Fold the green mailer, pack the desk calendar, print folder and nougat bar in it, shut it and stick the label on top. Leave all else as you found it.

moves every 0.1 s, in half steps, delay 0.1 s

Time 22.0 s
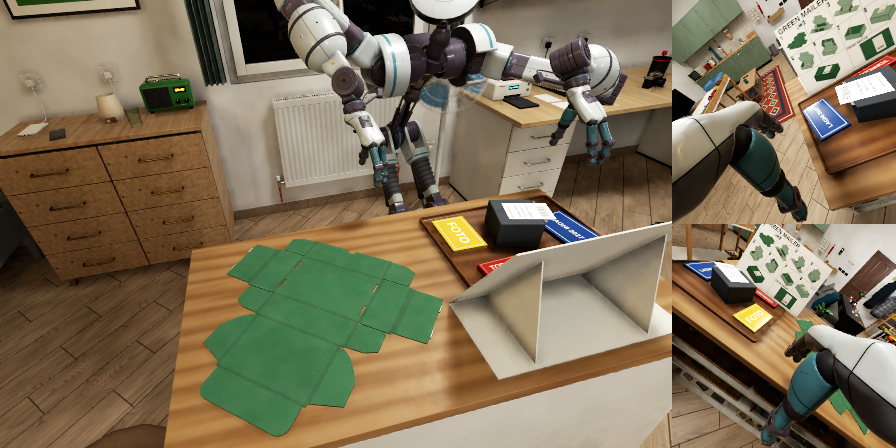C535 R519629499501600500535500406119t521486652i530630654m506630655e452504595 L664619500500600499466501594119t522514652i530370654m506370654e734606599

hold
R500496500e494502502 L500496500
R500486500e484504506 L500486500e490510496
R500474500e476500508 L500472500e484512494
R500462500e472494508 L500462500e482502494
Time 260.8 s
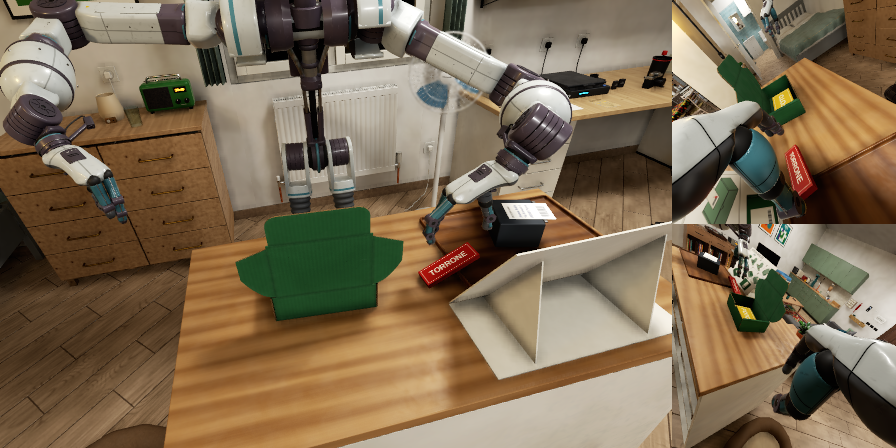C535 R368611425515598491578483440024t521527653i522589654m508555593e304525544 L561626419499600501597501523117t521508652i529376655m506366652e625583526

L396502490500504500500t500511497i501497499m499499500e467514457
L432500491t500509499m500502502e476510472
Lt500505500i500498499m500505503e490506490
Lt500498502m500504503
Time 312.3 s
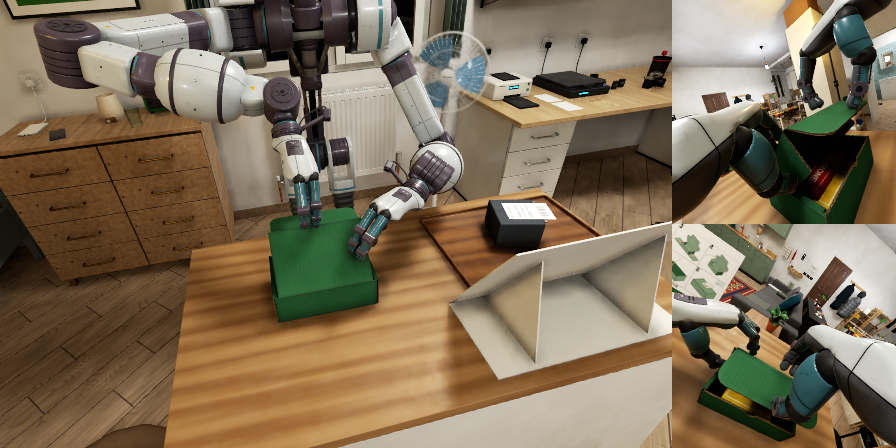C535 R481612420503599484521483404050t521523653i530593655m506593655e360533460 L508630411446577466532556576050t521477653i530408654m506407655e580641550

R500502502492500498500
Lt501498501i500500501
Li500499501
Rt501500500
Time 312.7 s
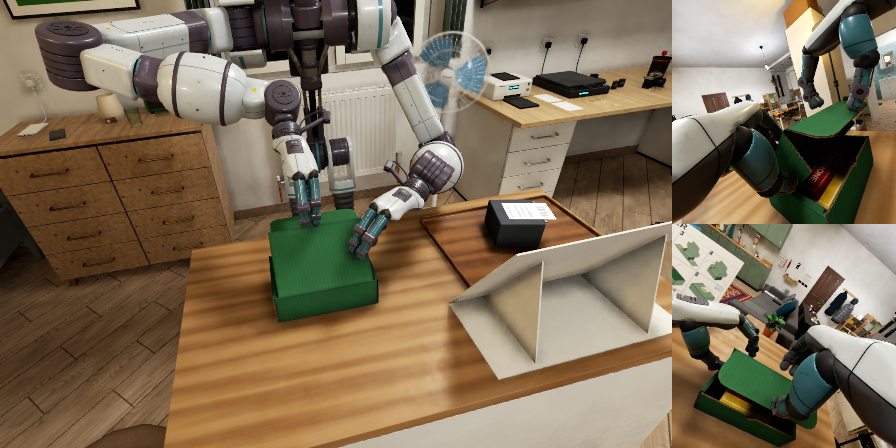C535 R481612421505598479520478405050t521523654i530593655m506593655e359534460 L508630411446577466532556576049t521477653i530408655m506407655e580640550

hold
R500502500496500500500
R498504502490500498500
R498506504484500496500 Lt501499499
R498506506482500496500
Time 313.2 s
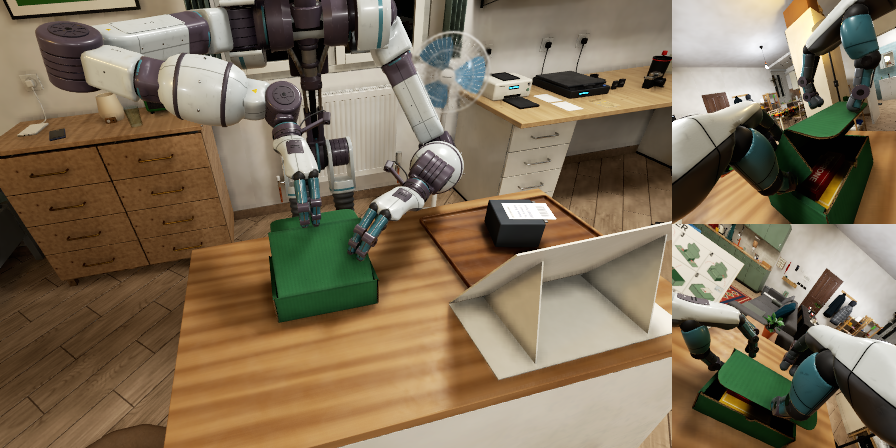C535 R481612421505597476521476405050t521523654i530593655m506593655e359535460 L508630411446577466532556577049t521477654i530407655m506407655e580640550

R498504506482500496500t501501499e500516498 Lt501500499
R498504504482500496500
R500506504482500498500
R500504504480500498500
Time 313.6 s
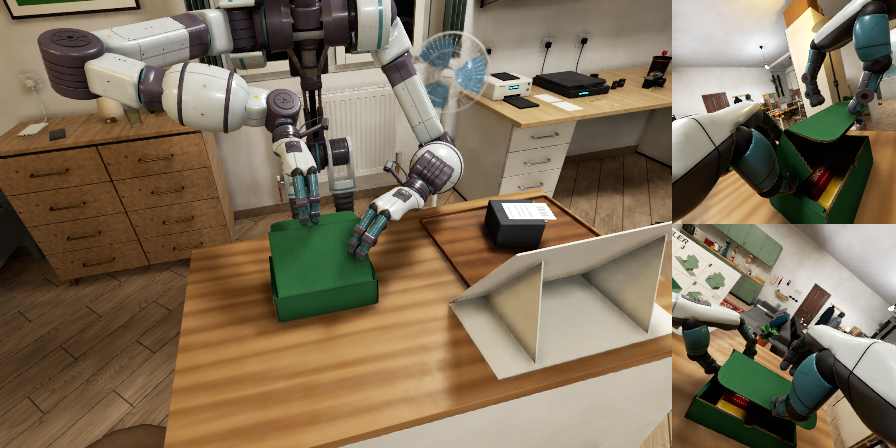C535 R480613422508593464520463409050t522523653i530593655m506593655e358539460 L508631411446577466532556577050t521477653i530407655m506407655e580641550

R498504504480500496500
R498506504482500496500
R498506504482500496500t500501501e504520500
R500506504482500496500 Lt501499501
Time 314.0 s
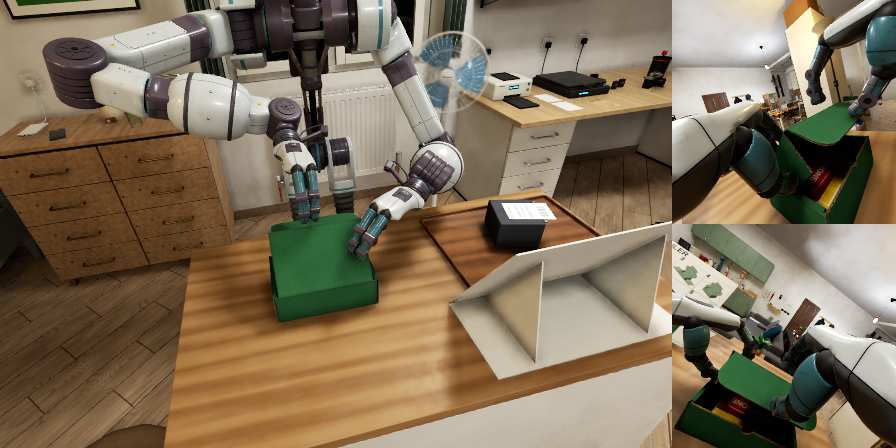C535 R480613422511587453519452415050t522523653i530593655m506593655e358543461 L508630411446577466532556576050t521477653i530407655m506407655e580641550

R500506502480500496500t499500501
R498510504480502498500
R498508504482502498500
R498506502482500496500
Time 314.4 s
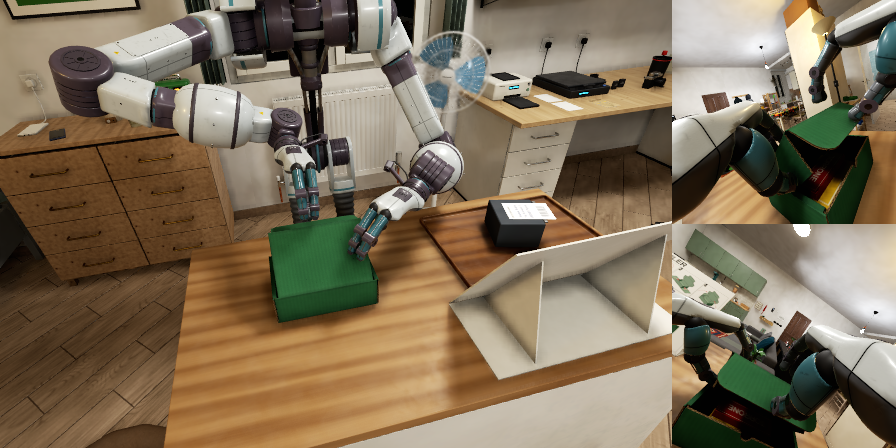C535 R480613423513580442517440422050t521523654i530593655m506593655e359548460 L508630411446577466532556577050t521477654i530407655m506407655e580641550

R498506500484500496500e506516500 L504496500
R498506500490500498500t500500499 L514490500
L524486502502496502500
L526490506502488502500t501499499
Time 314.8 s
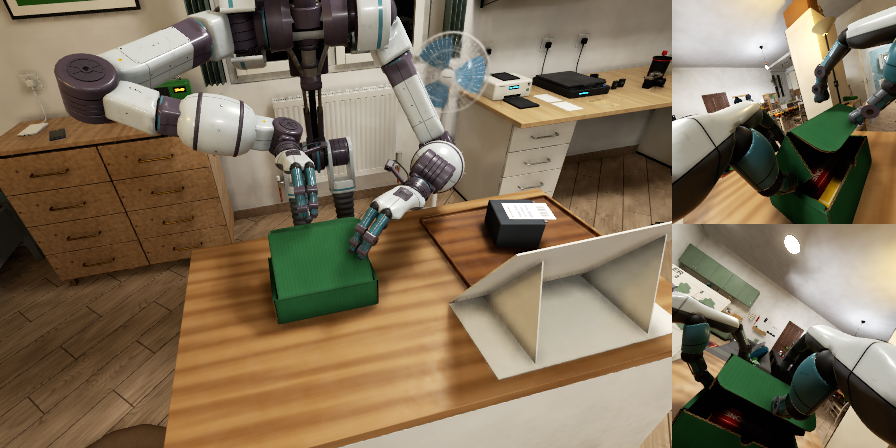C535 R480613423515574434516432428050t521523653i530593655m506593655e360551461 L510629411446577465531556577050t522477654i530407655m506407655e582640551

Rt501499500 L520494510504480502500
L516494512504470504500t499501500
Rt502499501 L516498514504464504500
Rt502499501 L516498514504462504500
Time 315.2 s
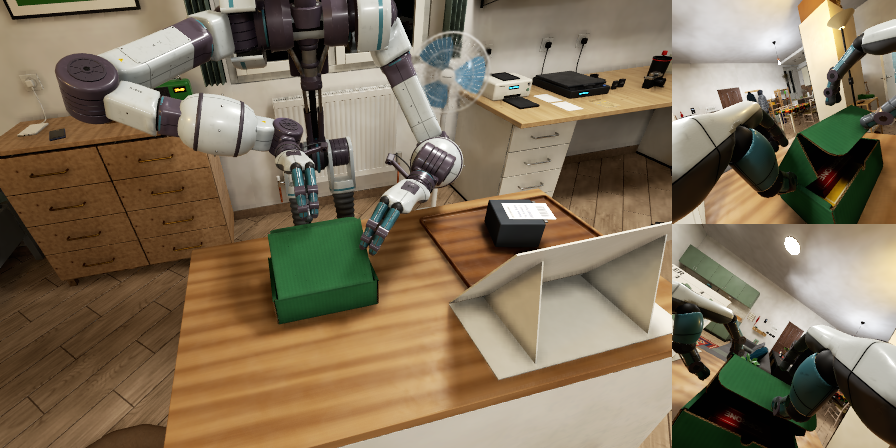C535 R480614423515574434516432428049t520523653i530593655m506593655e360551461 L514627412449577461520555581049t522476653i530407655m506407655e578643556

L518496514506460504500e389546540
Rt502498500 L518498514506460504500e383542536
L516500514506460504500e403530532
L516498512506462502500e428520527
